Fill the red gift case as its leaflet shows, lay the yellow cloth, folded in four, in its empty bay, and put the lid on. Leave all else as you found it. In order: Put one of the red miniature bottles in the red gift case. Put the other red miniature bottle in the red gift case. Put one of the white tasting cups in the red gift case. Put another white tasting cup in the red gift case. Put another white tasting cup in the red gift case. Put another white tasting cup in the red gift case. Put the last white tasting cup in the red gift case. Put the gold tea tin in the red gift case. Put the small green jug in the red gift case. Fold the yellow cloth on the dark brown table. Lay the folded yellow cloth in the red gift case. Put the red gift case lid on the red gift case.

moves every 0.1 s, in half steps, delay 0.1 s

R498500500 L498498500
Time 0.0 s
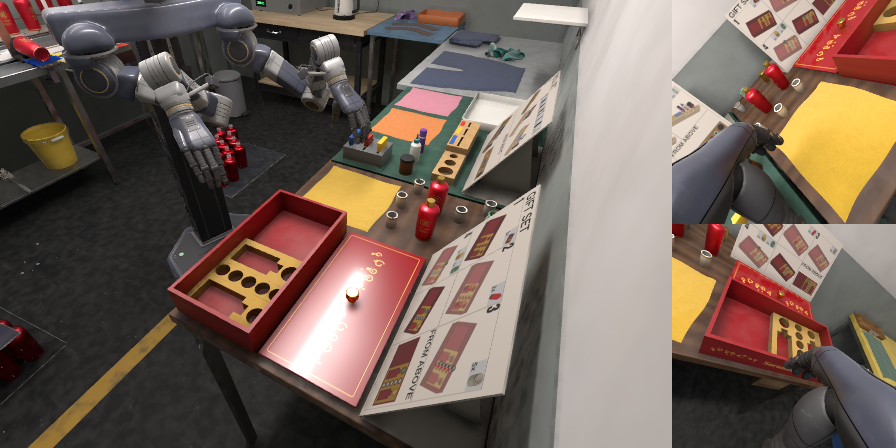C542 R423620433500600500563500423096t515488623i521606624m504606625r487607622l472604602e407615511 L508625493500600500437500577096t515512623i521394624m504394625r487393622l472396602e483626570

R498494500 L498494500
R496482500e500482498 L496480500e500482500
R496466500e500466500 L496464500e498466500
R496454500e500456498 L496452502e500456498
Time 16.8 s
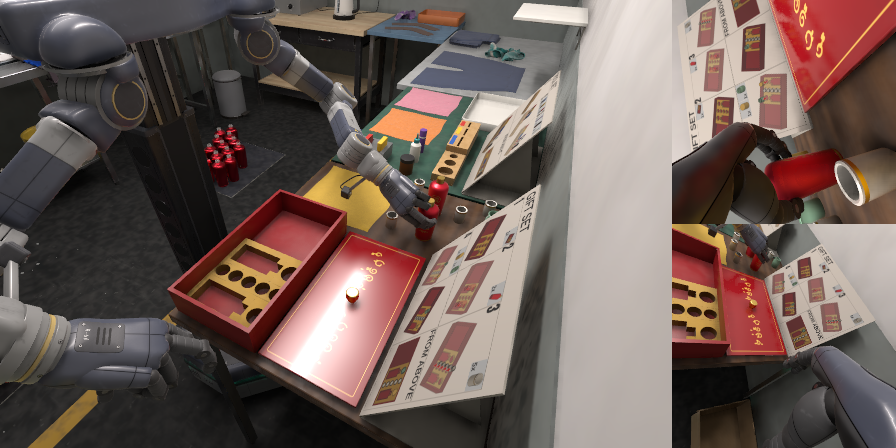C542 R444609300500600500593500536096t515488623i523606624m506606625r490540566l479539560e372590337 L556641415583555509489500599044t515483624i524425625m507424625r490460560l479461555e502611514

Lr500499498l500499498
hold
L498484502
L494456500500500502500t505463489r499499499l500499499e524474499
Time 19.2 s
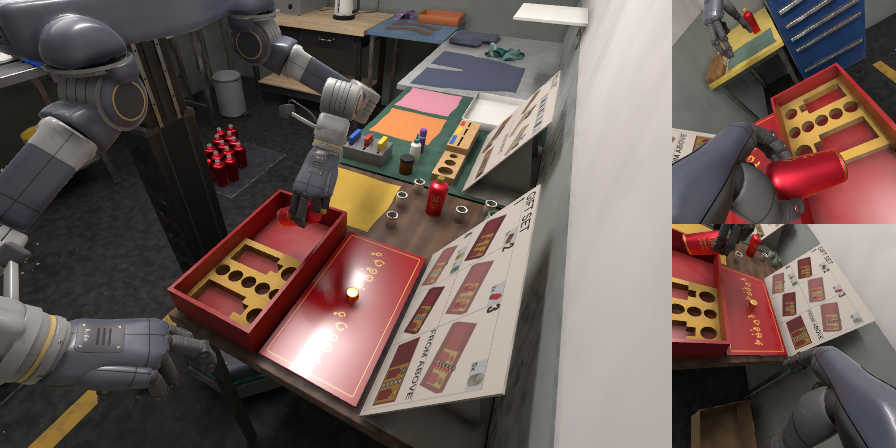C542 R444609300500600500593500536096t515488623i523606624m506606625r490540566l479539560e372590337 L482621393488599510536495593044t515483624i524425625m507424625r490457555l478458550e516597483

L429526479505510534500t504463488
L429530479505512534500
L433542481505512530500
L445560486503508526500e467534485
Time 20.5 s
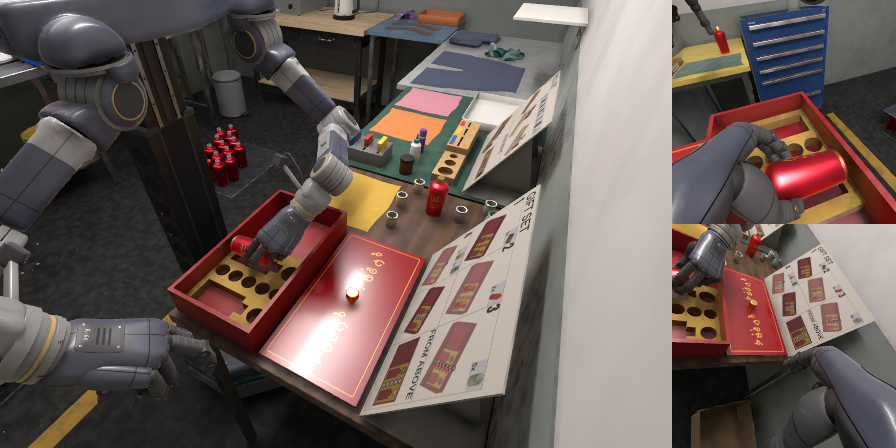C542 R444609300500600500593500536096t515488623i523606624m506606625r490540566l479539560e372590337 L458643386454586520548505588044t515483624i524425625m506424625r490457555l478458550e502612474

L500506504504498508500
L500506504
L500506504
L500508502
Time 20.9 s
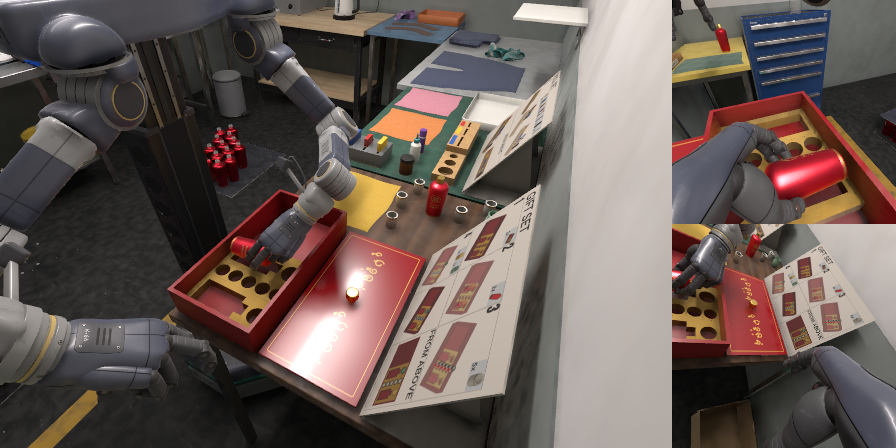C542 R444609300500600500593500536096t515488623i523606624m506606625r490540566l479539560e372590337 L459644386451584521547505588044t516483624i523425625m505425625r490457555l478458550e501613474

L498508502
L498508502
L500508502
L500508502
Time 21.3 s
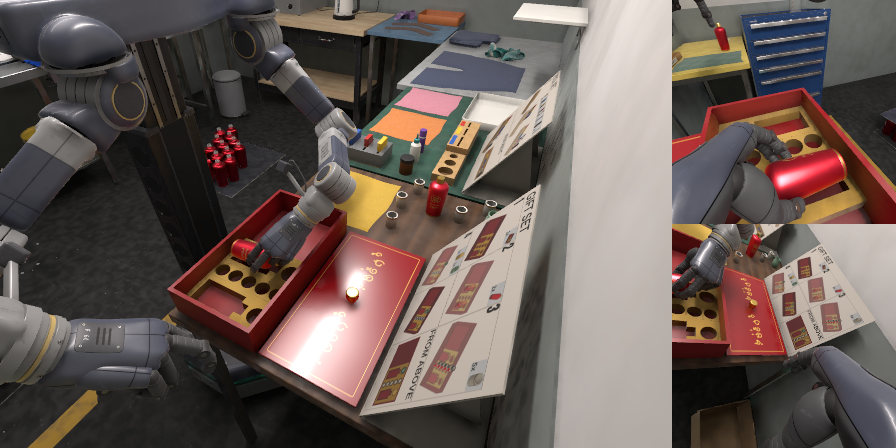C542 R444609300500600500593500536096t515488623i523606624m506606625r490540566l479539560e372590337 L458647386451584521547505588044t516483624i523425625m505425625r490457555l478458550e500614474

L500506502
L498506502
L498506504t501480496i499510498m500509498
Lt499500500i500500501m500500501
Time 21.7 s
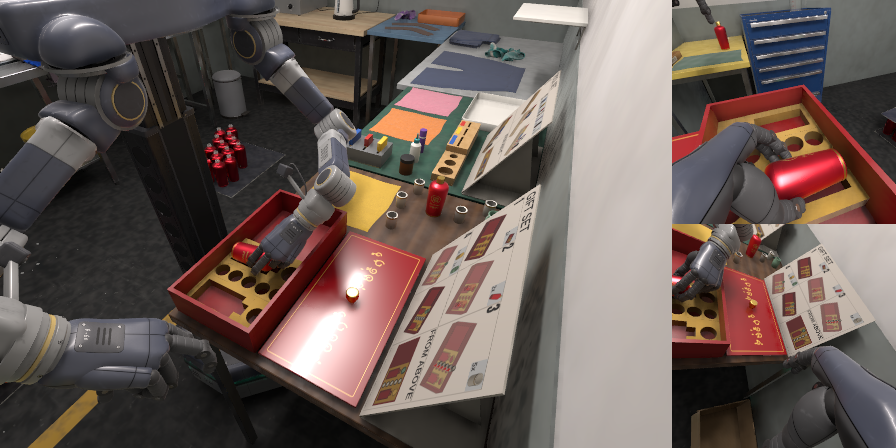C542 R444609300500600500593500536096t515488623i523606624m506606625r490540566l479539560e372590337 L458648386451584521547506588044t516484624i523425625m505425624r490457555l478458550e500614474

Lt500501500i500498500m500498500
Lt500502500i500497500m500497500
Lt501502499i500496499m499495500
Lt500504500i500495500m500493501r500501502l500501501
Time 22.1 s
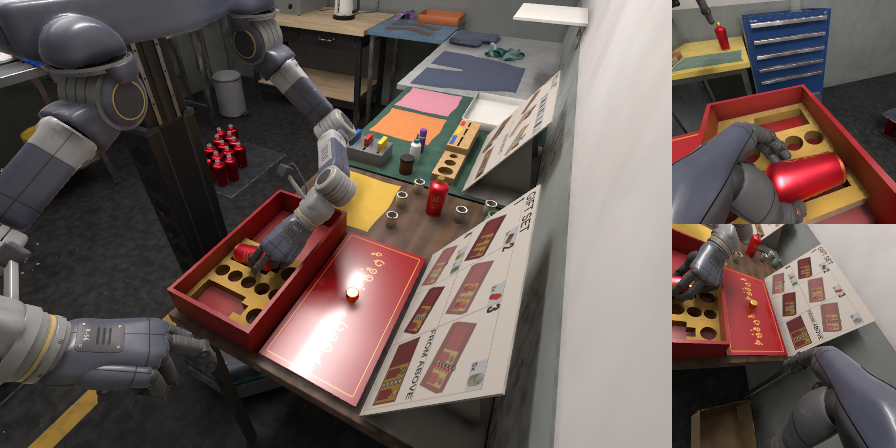C542 R444609300500600500593500536096t515488623i523606624m506606625r490540566l479539560e372590337 L458648386451584521547506588050t516488624i523422625m505423624r490457555l478458550e500615474

Lt500502500i500497500m500492501r500502506l501502505
Lt499500500m501491501r500501504l500501504
Lt499498500m501490502r500503504l500500504
Lm501490502r500502504l500501504
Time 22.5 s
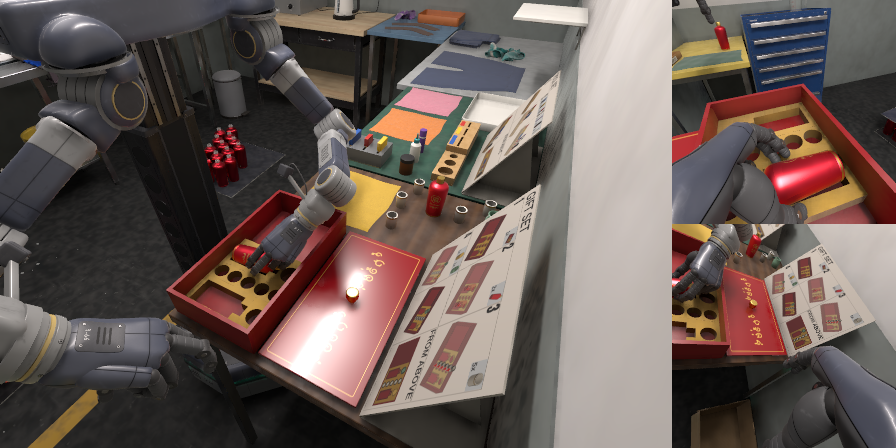C542 R444609300500600500593500536096t515488623i523606624m506606625r490540566l479539560e372590337 L458648386451584521547506588056t515489624i523419625m506417625r490459561l478459555e500615474

hold
Ll501501503
Lt500498500m500499500r500499502
L504486502t500494500i500503500m499503500r500499501
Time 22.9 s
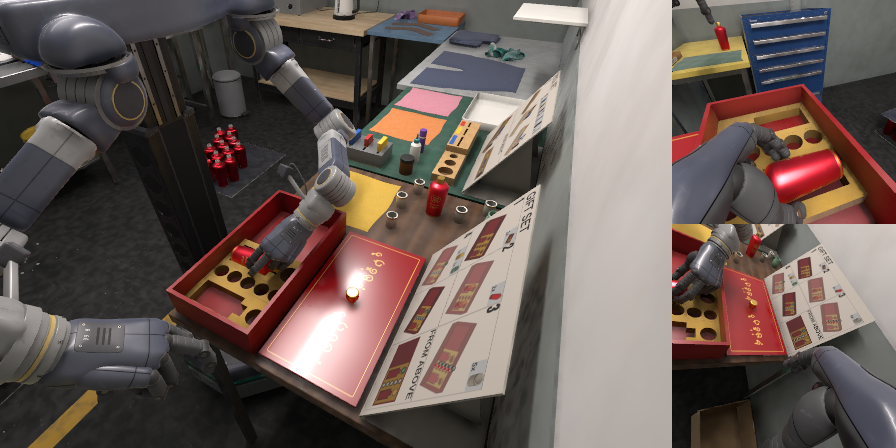C542 R444609300500600500593500536096t515488623i523606624m506606625r490540566l479539560e372590337 L458648386451584521547506588057t515488624i523419625m507413625r490461564l479461559e500615474

L510460502500500498500t500489500i500505500m499506500r500499498l500500498e520480493
L526434505498498492500t500492500i500503500m500505500r500500498
L545422514497494482500t500502500i500497500m500499500r499500500l500500499
L557430524497492476500t500513500i500491500m500495500r500500502l500500502
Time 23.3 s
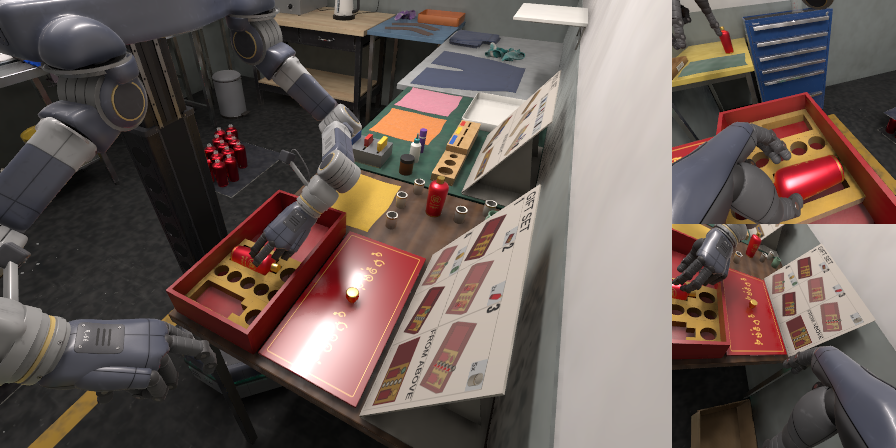C542 R444610299500600500593500536096t515488623i523606624m506606625r490540566l479539560e372590336 L465636387456588519545503589045t515480624i523422625m506418625r490460563l478461557e505609475

L561452529497490470500t500515500i500490500m500494500
L561472533497490466500r500500502
L560488537497490466500e524476539
L560498537497490466500e520482543
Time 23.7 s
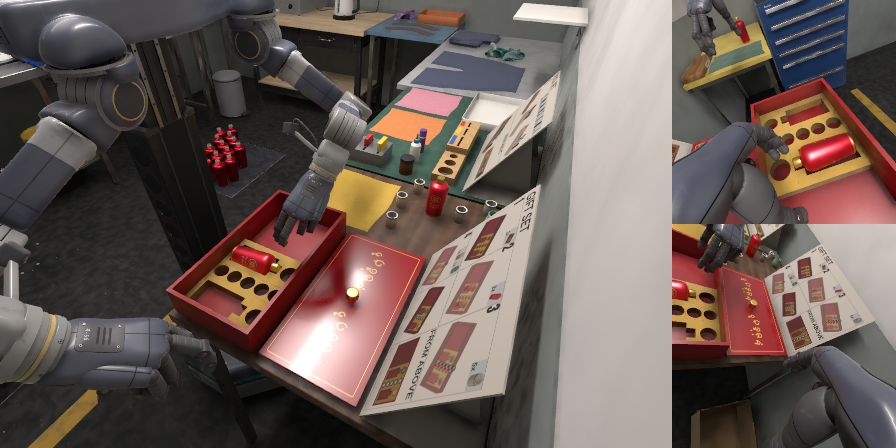C542 R444609300500600500593500536096t515488623i523606624m506606625r490540566l479539560e372590337 L477630393475596514539497592067t515494624i523412625m506412625r490460566l478461559e510605480

L560504537497490466500e514488543
L558506538497490466500e510492544
L558506538495490466500e506492544
L556506538495490466500
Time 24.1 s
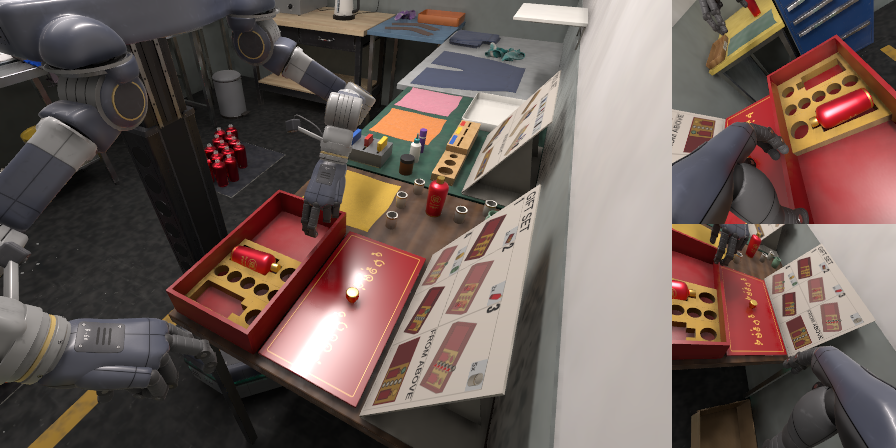C542 R444609300500600500593500536096t515488623i523606624m506606625r490540566l479539560e372590337 L493631401502600510528490595068t515495624i523412625m506412625r490460566l478461560e514602493

L556506538497490466500
L558506538497490466500
L558508536496490464500
L558508536496490464500
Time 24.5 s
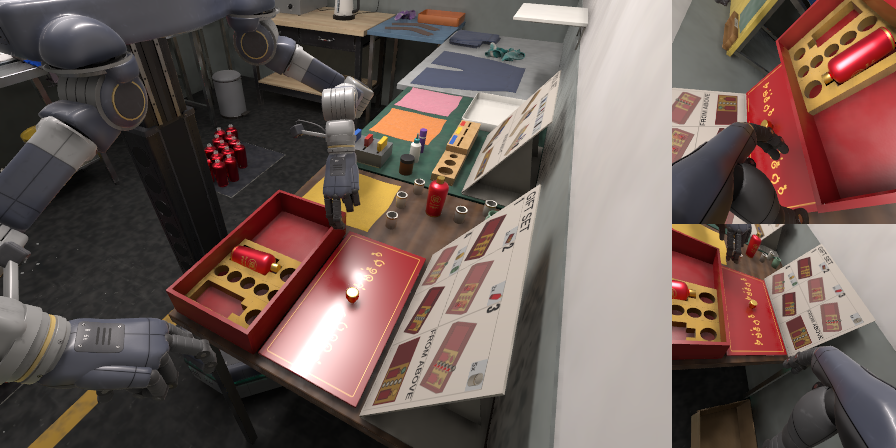C542 R444609300500600500593500536096t515488623i523606624m506606625r490540566l479539560e372590337 L506632408524597508519487597068t515495624i523412625m506412625r490460566l478461560e513601501

L558508536497490466500
L558508538495488466500e486502545
L558508538495490466500
L558508538497490466500
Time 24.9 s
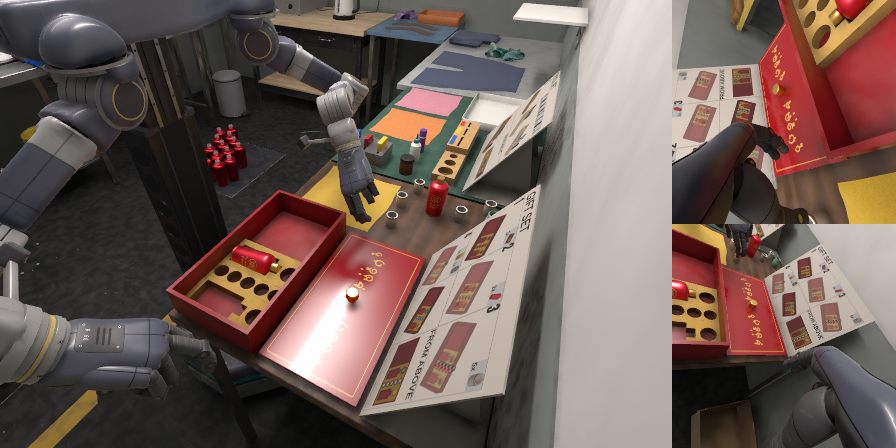C542 R444609300500600500593500536096t515488623i523606624m506606625r490540566l479539560e372590337 L519634416548587508507487599068t515495624i523412625m506412625r490460566l478461560e510602510

L558510536497488466500
L558510536495488466500
L560510535494490464500
L560508535496490464500
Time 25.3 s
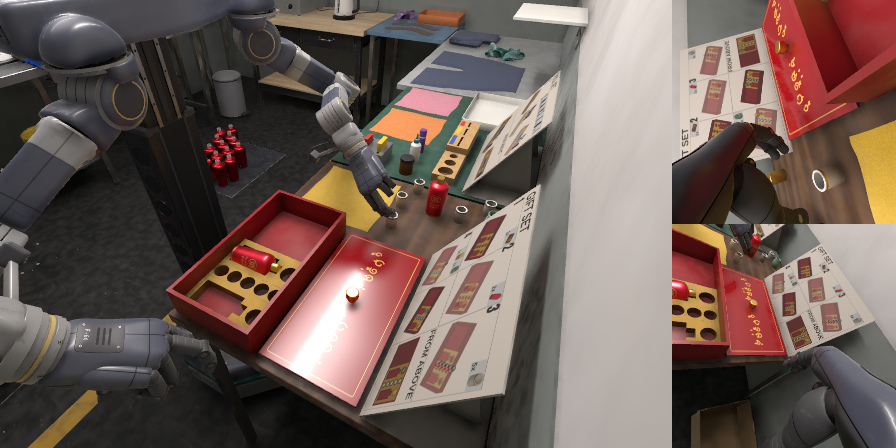C542 R444609300500600500593500536096t515488623i523606624m506606625r490540566l479539560e372590337 L535636424570570511494491599068t515495624i523412625m506412625r490460566l478461560e503606522

L560510535497490466500
L562510535497490466500e467516527
L560510535494488464500e465520522
L553508532495490468500e465522516
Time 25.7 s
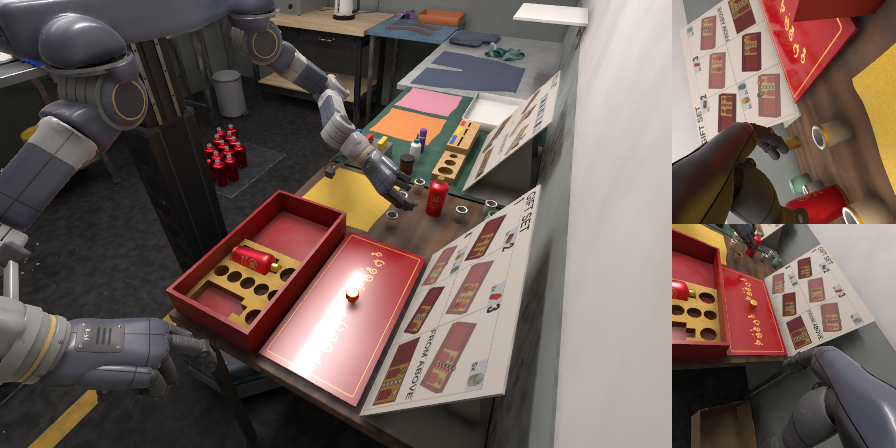C542 R444609300500600500593500536096t515488623i523606624m506606625r490540566l479539560e372590336 L549637432585550516484496599068t515495624i523412625m506412625r490460566l478461560e495610527

L543506526497492474500
L527504519499496484500
L510502510500498492500
hold
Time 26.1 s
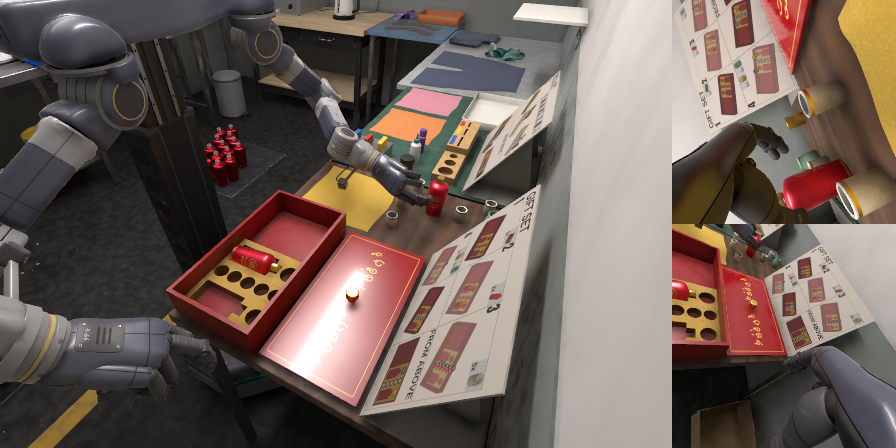C542 R444609300500600500593500536096t515488623i523606624m506606625r490540566l479539560e372590336 L556638436590539518481500598068t515495624i523412625m506412625r490460566l478461560e491613529

L500498502500500500500
hold
hold
L514508507
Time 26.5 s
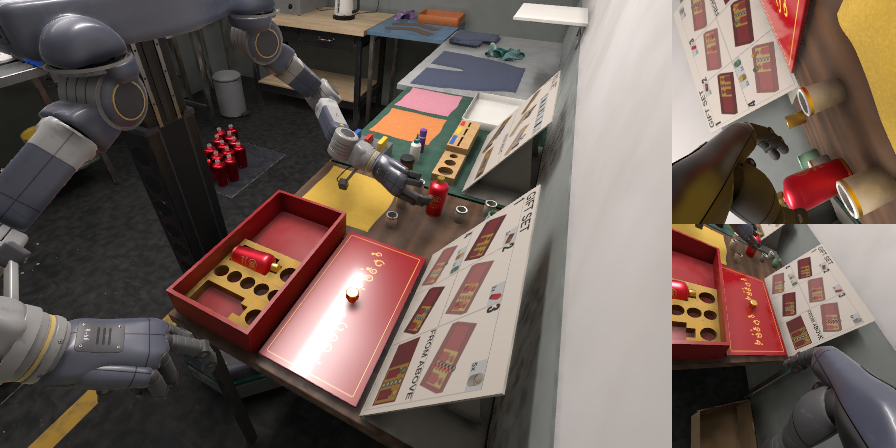C542 R444609300500600500593500536096t515488623i523606624m506606625r490540566l479539560e372590336 L556638436590539518480500598068t515495624i523412625m506412625r490460566l478461560e490613529

L531516513
L539516514
L537516512t500496500i500504500m500504500
L530514509t500491500r500500499
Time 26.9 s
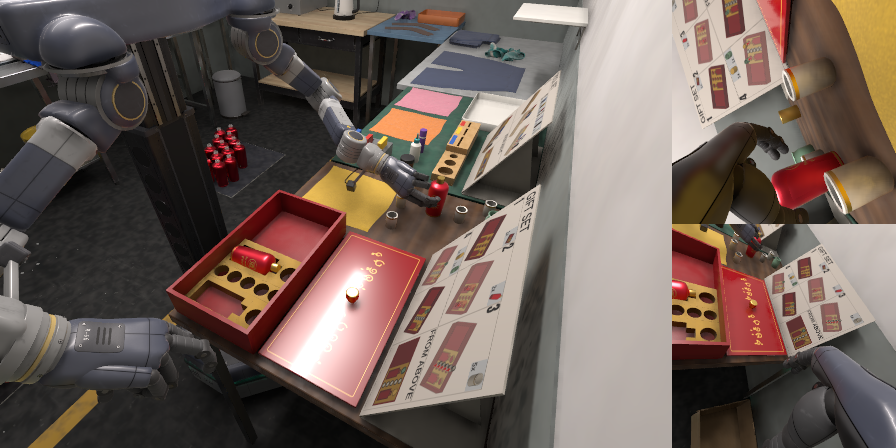C542 R444609300500600500593500536096t515488623i523606624m506606625r490540566l479539560e372590336 L564642438590539518480500598066t515494624i523413625m506413625r490460566l478461560e491612529

L522510507t500496500m500503500r500499500
L512504505t500491500i500504500m500504500r500500499l501500499
Lt500502500i500501500m500501500r500500501l501500500
hold
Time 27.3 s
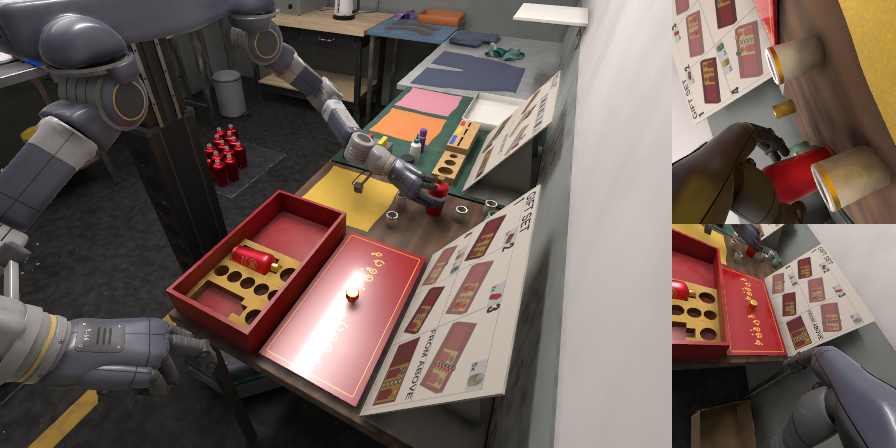C542 R444609300500600500593500536096t515488623i523606624m506606625r490540566l479539560e372590336 L567643439590539518480500598054t515486624i523417625m506417625r490460565l479461559e492612529

Lt500497500i500504500m500504500
Lt500496500i500505500m500505500
Lt500495500i500505500m500505500
Lt500496500i500505500m500505500
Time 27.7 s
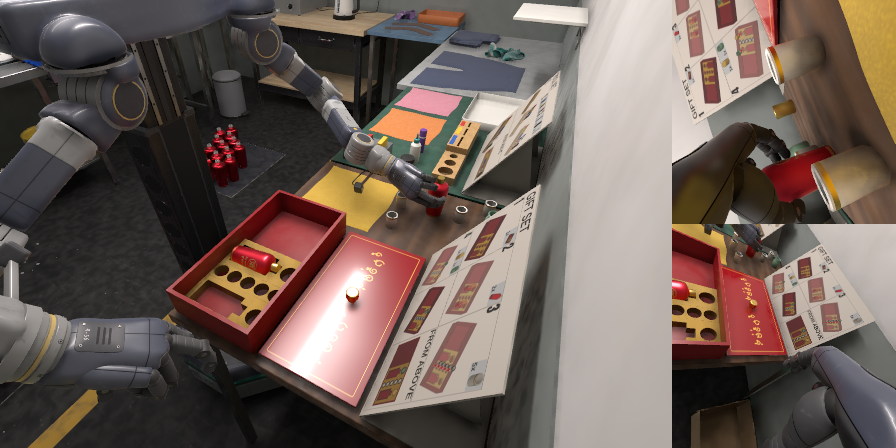C542 R444609300500600500593500536096t515488623i523606624m506606625r490540566l479539560e372590336 L567643439590539518480500598048t515485624i523422625m506421626r490460566l479461560e492612529

Li500505500m500500499
Lt500501500i500501500m500499500
Lt500487498i500505499m500507498r500500498l500500499
Lt502473494i499512498m500514497r500500497l500500497
Lt503462488i499517496m499518494r500500497
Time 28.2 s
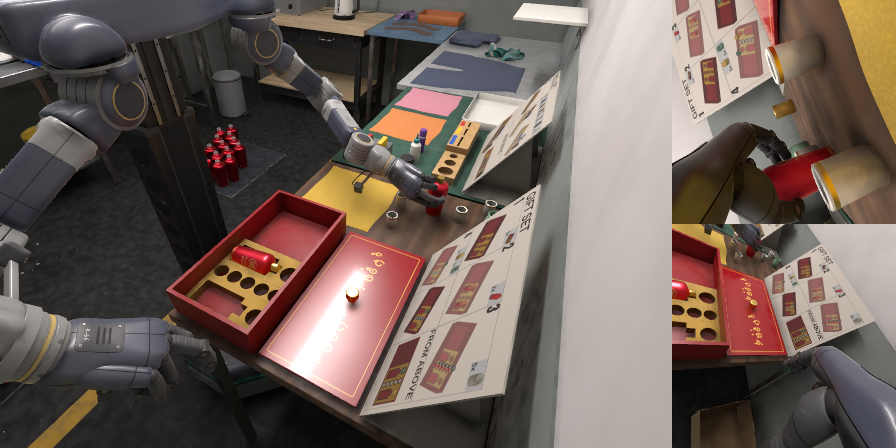C542 R444609300500600500593500536096t515488623i523606624m506606625r490540566l479539560e372590336 L567643439590539518480500598044t515483624i523424625m507423625r490460565l479461558e492612529

Lt503464489m499518495r500500497l501500497
Lt503463488i498519495m499520494r500500497
Lr500500497l501499498
Li498519496r500500497l500500498
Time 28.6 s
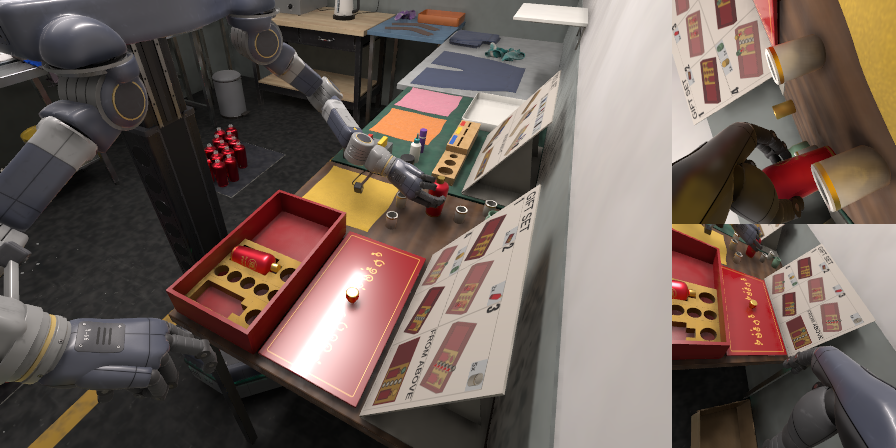C542 R444609300500600500593500536096t515488623i523606624m506606625r490540566l479539560e372590336 L567643439590539518480500598043t515482624i523425625m506423625r490460561l479461555e492612529

L498494502
L496470498500500502500m500519494r500499497l500500498
L490442494500502504500
L469426483499506512500
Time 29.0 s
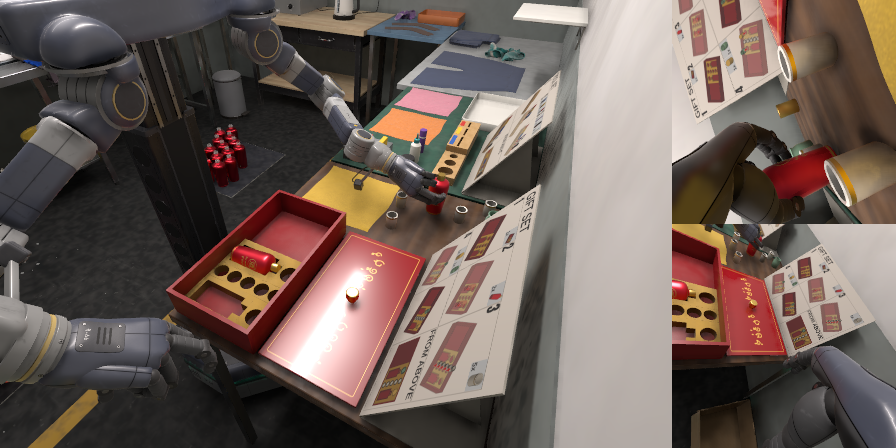C542 R444609300500600500593500536096t515488623i523606624m506606625r490540566l479539560e372590336 L566637438590540518481499598043t516482624i523425625m507423625r490459558l479460553e495608530

L447426470499508518500r500499499l500499499
L426444457501512524500e553448486
L416462452501516530500e551452476
L412470448501516532500r499499499l500499499e547464466
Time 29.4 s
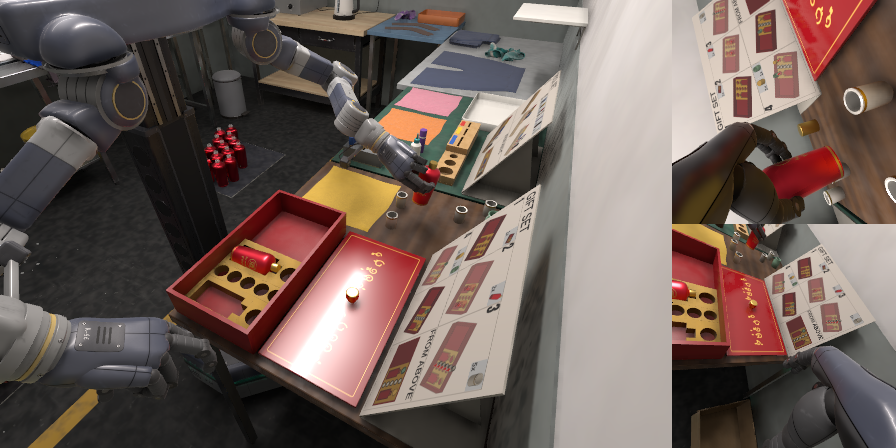C542 R444609300500600500593500536096t515488623i523606624m506606625r490540566l479539560e372590337 L553626430584554511489497599043t516482624i524425625m507423625r490459557l478459552e503600529

L410472448501516534500e542472456
L410476448499516534500e538476450
L412478448499516534500
L412480448499516534500
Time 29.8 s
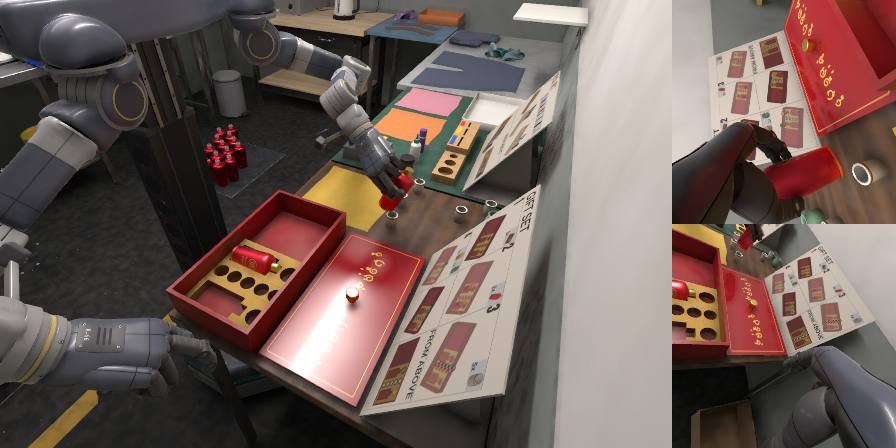C542 R444609300500600500593500536096t515488623i523606624m506606625r490540566l479539560e372590336 L531621416566575501504495600043t516482624i524425625m507423625r490458556l478458551e514592517

L412484446501516532500
L412488446501516532500
L412490448499516534500e513496435
L412492448499516534500e509498438
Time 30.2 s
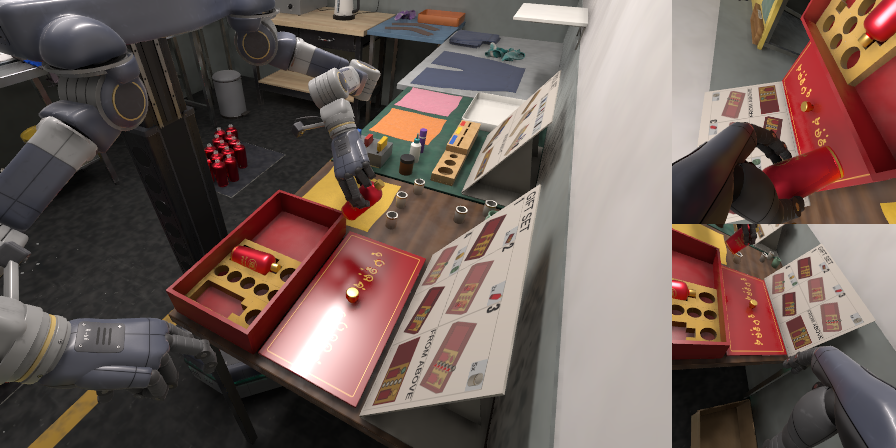C542 R444609300500600500593500536096t515488623i523606624m506606625r490540566l479539560e372590336 L513619405547588495516497599043t516482624i524425625m507423625r490458556l478458551e518591506

L412496448499516534500e503504436
L414500448499516534500e497510436
L414502448499516534500e491514436
L414504446499516532500e487516436
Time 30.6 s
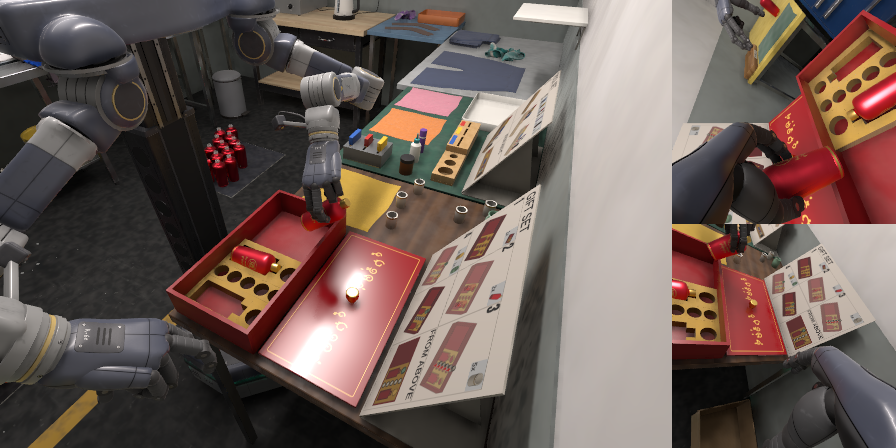C542 R444609300500600500593500536096t515488623i523606624m506606625r490540566l479539560e372590337 L490619391519598491529503596043t516482624i524425625m507423625r490458556l478458551e519593488

L412508446499516532500e483518439
L412512448499516534500e477522441
L414514448499516534500e474524443
L414516448499516534500e469524441
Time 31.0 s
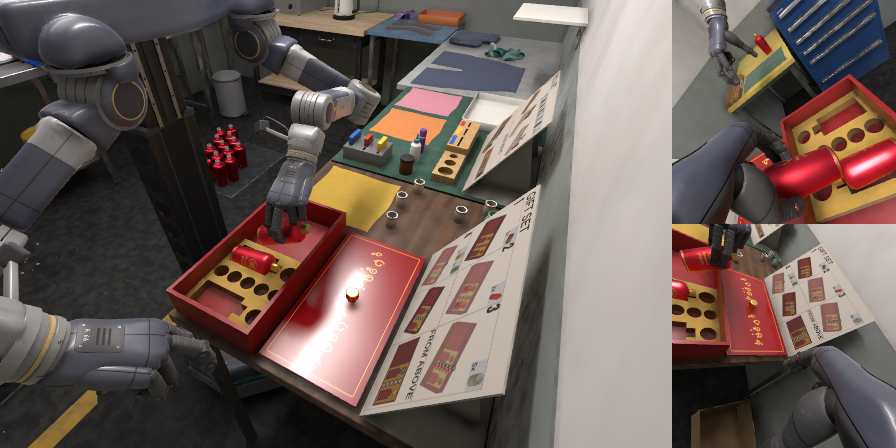C542 R444609300500600500593500536096t515488623i523606624m506606625r490540566l479539560e372590337 L470622378493599491539511591043t516482624i523425625m507423625r490458556l478458551e514597475

L416520446499516532500
L416524448499514532500
L420530451499514530500
L434546461499512524500
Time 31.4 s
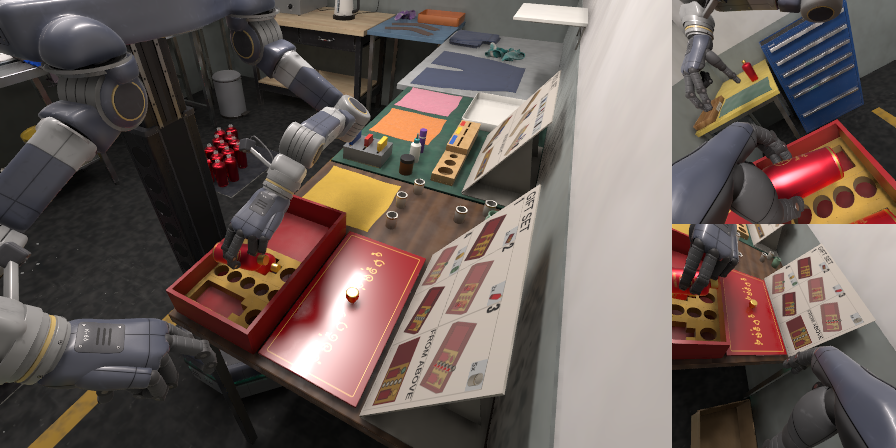C542 R444609299500600500593500536096t515488623i523606624m506606625r490540566l479539560e372590337 L453627367471595494545520587043t516482624i523425625m507423625r490458556l478458551e508601465

L453560470499508520500
L471562483499504512500e468526489
L488554495498502504500e480518497
L496532502e490510500
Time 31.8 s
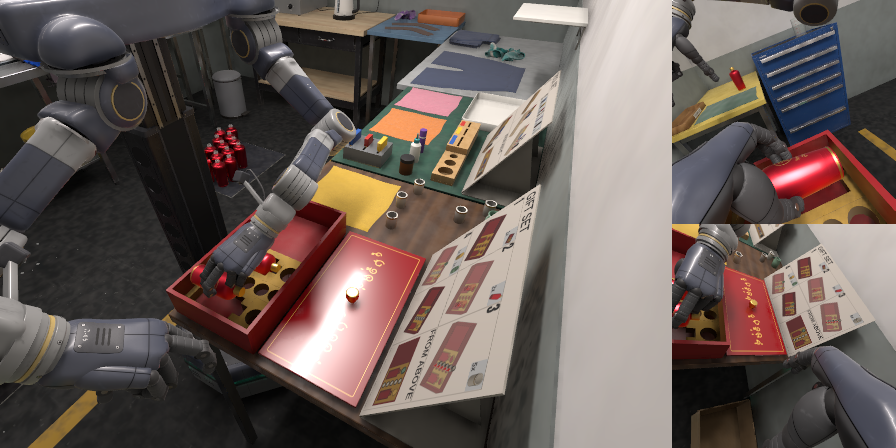C542 R444609299500600500593500536096t515488623i523606624m506606625r490540566l479539560e372590337 L443640361459591496547525584043t515482624i523425625m507423625r490458556l478458551e499608459

hold
hold
hold
L500498502
L498500500500500502500
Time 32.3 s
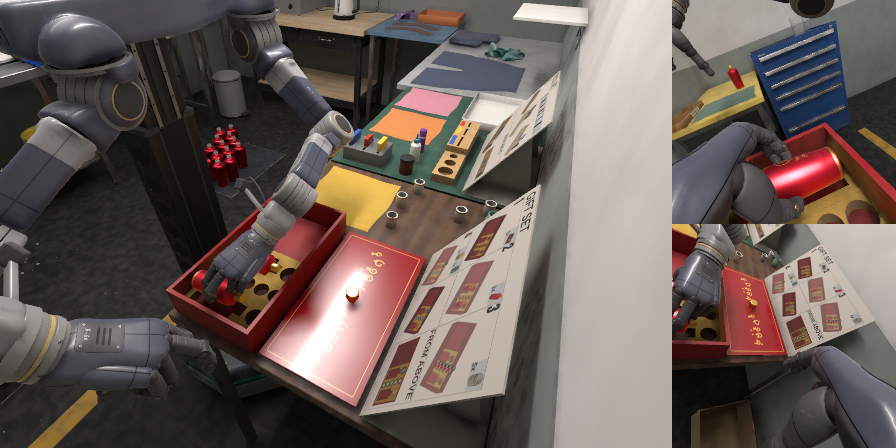C542 R444609300500600500593500536096t515488623i523606624m506606625r490540566l479539560e372590337 L443643361459591495548526584043t515482624i523425625m507423625r490458556l478458551e497609459

L494502498
L494504500502500502500
L498506502
L500508504
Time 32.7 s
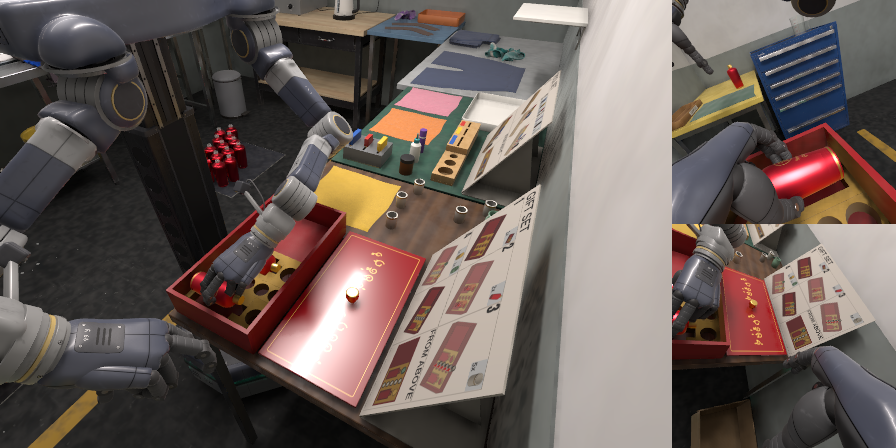C542 R444609300500600500593500536096t515488623i523606624m506606625r490540566l479539560e372590337 L442644361458591496547526584043t515482624i523425625m507423625r490458556l478458551e497609458

L498508504
L498508502
L500508502
L500506502
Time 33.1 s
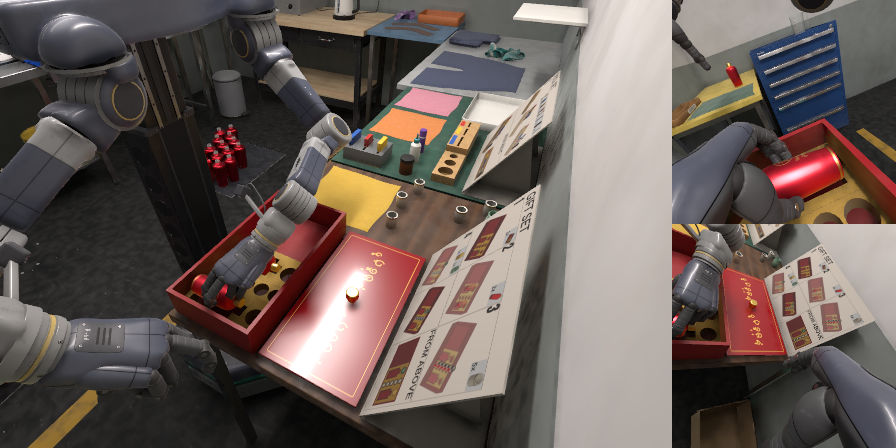C542 R444609300500600500593500536096t515488623i523606624m506606625r490540566l479539560e372590337 L442646361458590496547526584043t515482624i523425625m507423625r490458556l478458551e496610459

L500506504t503471492i499514497m499514496r500499500
L500504504t501490498i500505499m500505499
Lt500501500i500499500m500499500r500501500
Lt499503500i500498500m500498500r500501500
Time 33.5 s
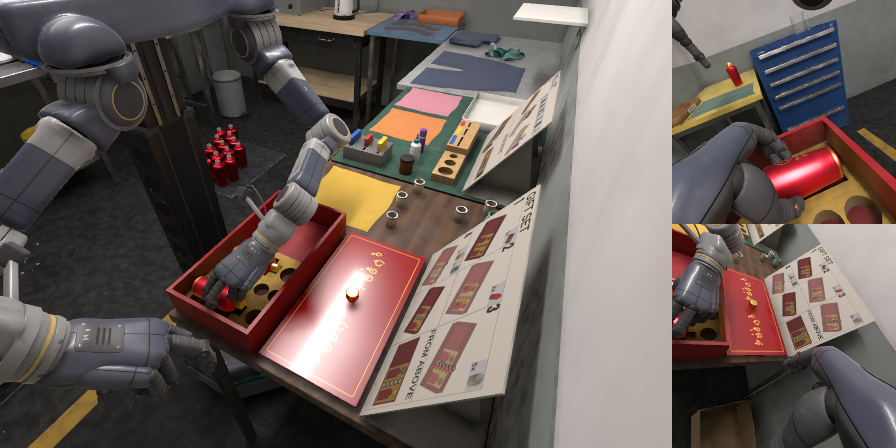C542 R444609300500600500593500536096t515488623i523606624m506606625r490540566l479539560e372590337 L442647360458590496547526584044t516482624i524424625m507422625r490457556l478458551e495611459

Lt499504500i500498500m500498500
Lt499505500i500498500m500498500
Li500499500
Lt499506500
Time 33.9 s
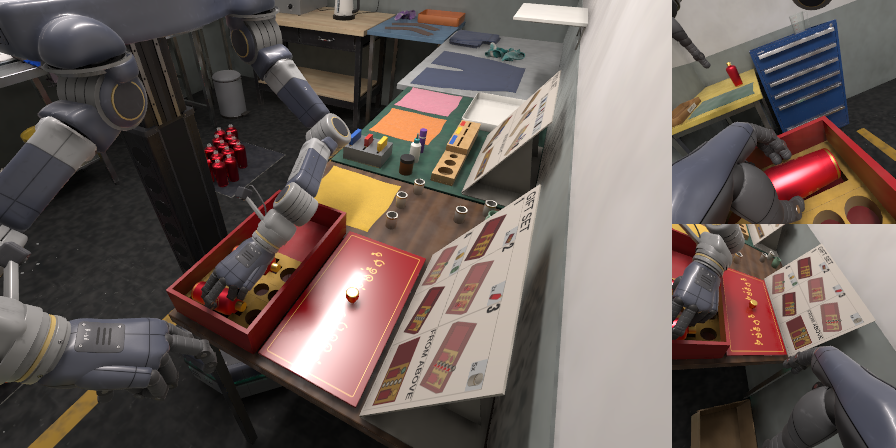C542 R444609300500600500593500536096t515488623i523606624m506606625r490540566l479539560e372590337 L442647361458590496547526584047t516483624i524421625m507420625r490458556l478458551e495611459

hold
Lt499507501
Lt499507501
L498498504t499508501m500498500
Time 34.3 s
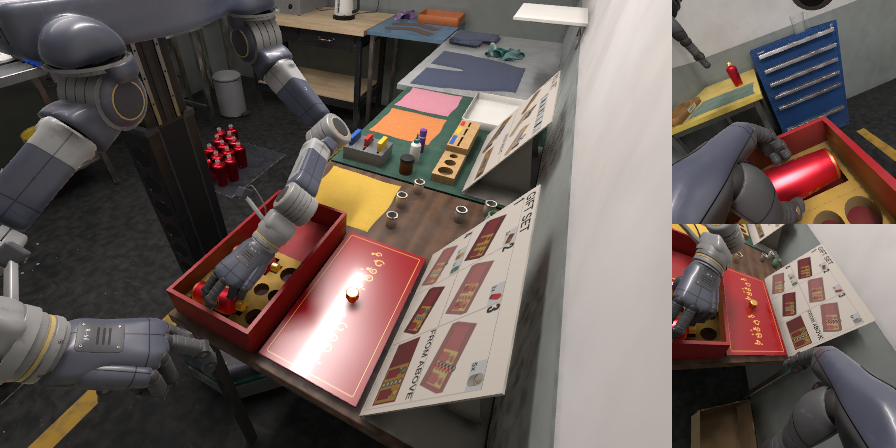C542 R444609300500600500593500536096t515488623i523606624m506606625r490540566l479539560e372590337 L442647361457590496547526584048t516484624i524421625m507420625r490458556l478458551e495611459

L504478506t499509500m500497500
L514450507t499503500m500499500r500501510l501503509
L531428515498502496500t500489499i500504499m499505499r500501509l501502508
L545424528498504494500t501476497i499509499m499511498r500500504l501501504e541468514
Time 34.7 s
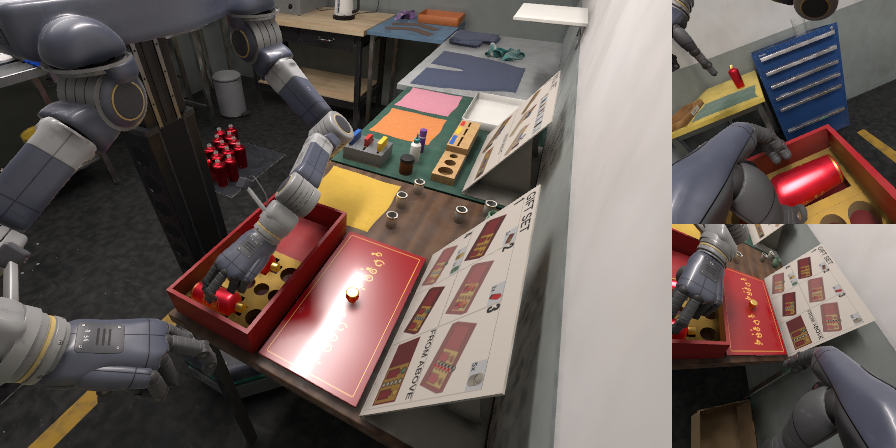C542 R444610299500600500593500536096t515488623i523606624m506606625r490540566l479539560e372590337 L444640361458591496547526584055t515490624i524421625m507419625r490460562l479461556e497609459

L564440541498504490500t500498500i500501500m500500501r500500502l500500502
L574462551497506488500t500505501i500497501m500498501
L579484557497508488500
L581502559497508486500r500500501
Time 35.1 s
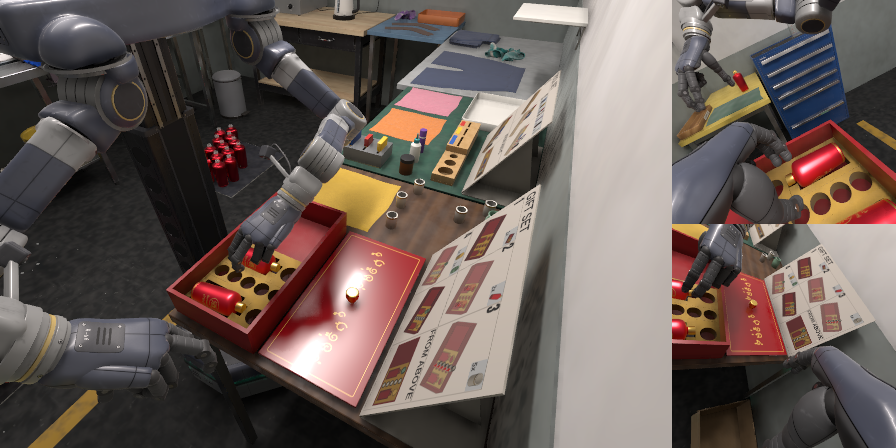C542 R444609300500600500593500536096t515488623i523606624m506606625r490540566l479539560e372590337 L462629372466594495553523581046t515483625i524423626m506422625r490460566l479461559e507605469

L581510559497508486500e522496551
L581510559499508486500e520492551
L581510559497506486500e514496549
L581512559497506486500e510498550
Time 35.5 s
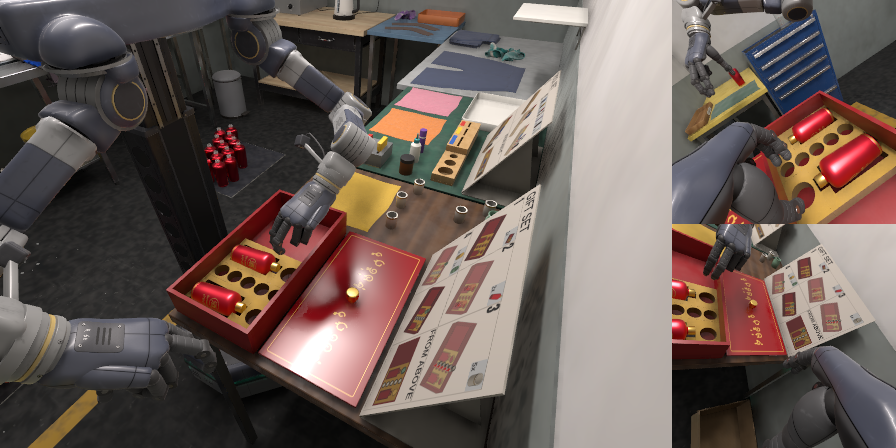C542 R444609300500600500593500536096t515488623i523606624m506606625r490540566l479539560e372590337 L478631383475597495559519578047t515484625i524423626m506422625r490460566l479461560e510604478

L581512561497508484500e510496548
L581510561497508484500e510494544
L579510559497508486500e508494542
L581512559497508486500e506492540
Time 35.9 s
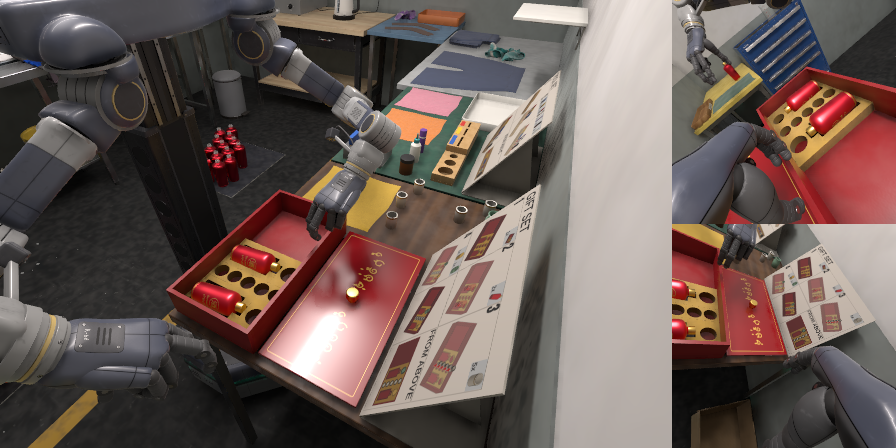C542 R444609300500600500593500536096t515488623i523606624m506606625r490540566l479539560e372590337 L499634398487599494566514574047t515484625i524423626m506422625r490460566l479461560e512604492

L581512559497506484500e504490538
L581512561499506484500e504490536
L581512561499508486500e503490532
L581512559497508486500e503490530
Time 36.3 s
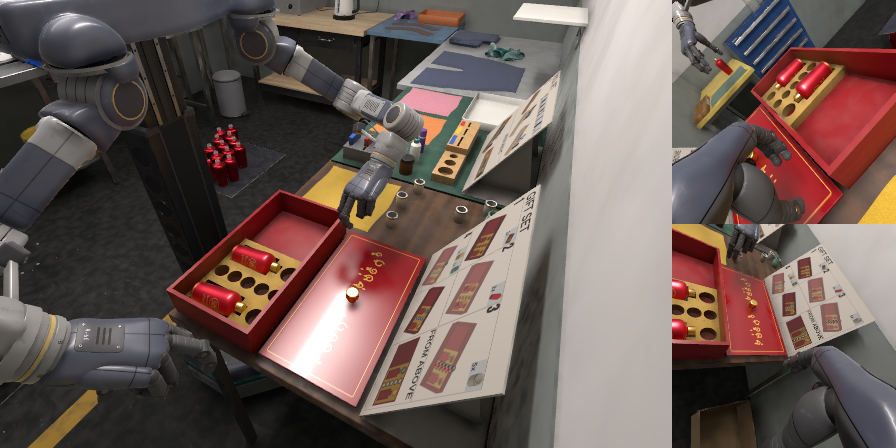C542 R444609300500600500593500536096t515488623i523606624m506606625r490540566l479539560e372590337 L517637411498600492571507570047t515484625i524423626m506422625r490460566l479461560e513602501

L579510559497506486500e503488530
L577510557497506486500e503488526
L564508547497506488500e505488518
L548506536498504490500e505490512
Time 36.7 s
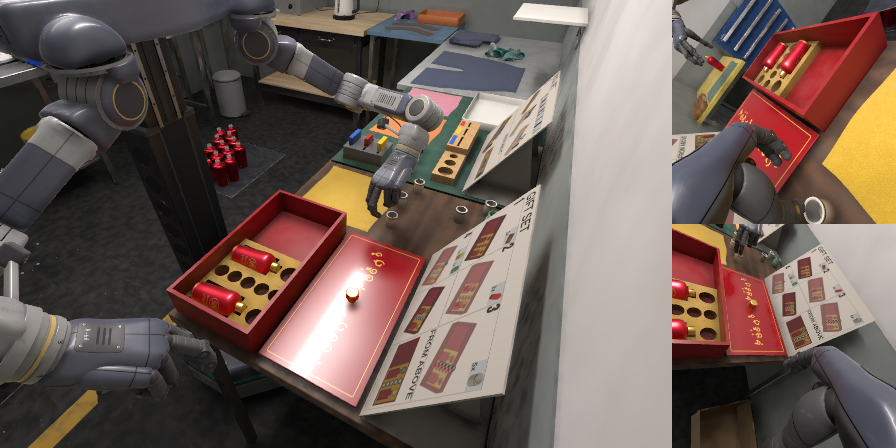C542 R444609300500600500593500536096t515488623i523606624m506606625r490540566l479539560e372590337 L534639422507599490575502567047t515484625i524423626m506422625r490460566l479461560e513600506

L525502519
L506500508
hold
hold
hold
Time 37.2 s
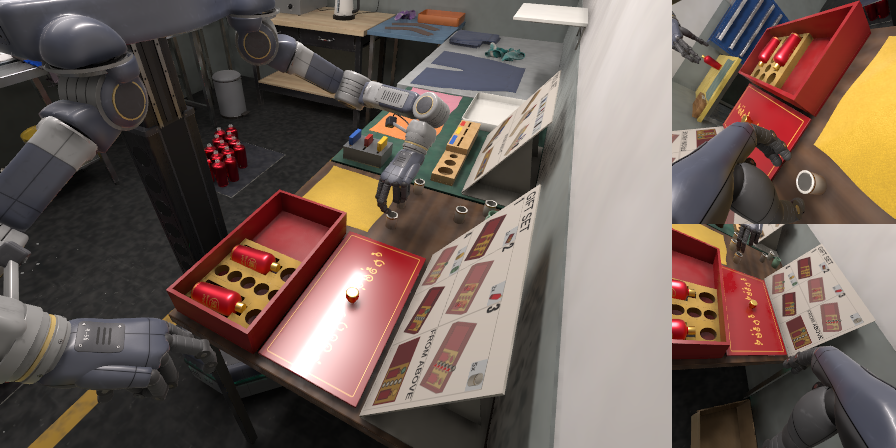C542 R444609300500600500593500536096t515488623i523606624m506606625r490540566l479539560e372590337 L537640425509599489575500566047t515484625i524423626m506422625r490460566l479461560e513599508

hold
L498500500
hold
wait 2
L500520504
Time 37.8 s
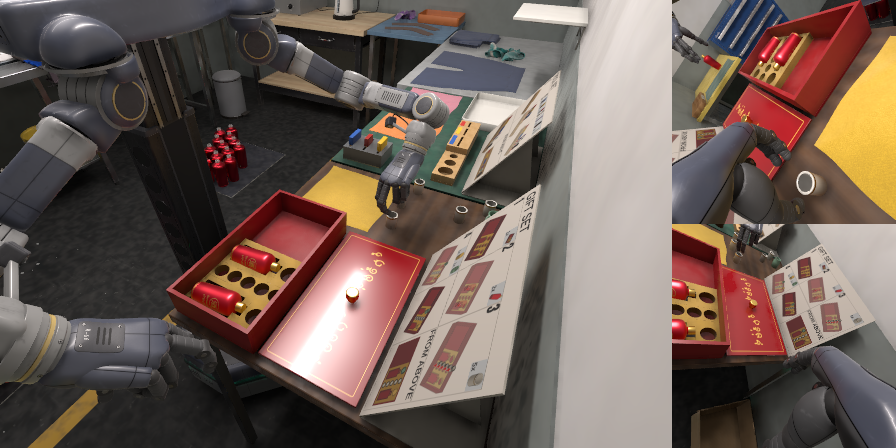C542 R444609300500600500593500536096t515488623i523606624m506606625r490540566l479539560e372590337 L537640424509599489575500566047t515484625i524423626m506422625r490460566l479461560e513599507

L500542506t500496500i500504500m500504500
L500546506i500502500m500502500
L500538504t500490498i500505499m500504499r500500498l500500498
L498520502t500498500i500502500m500501500r500501500l501500500
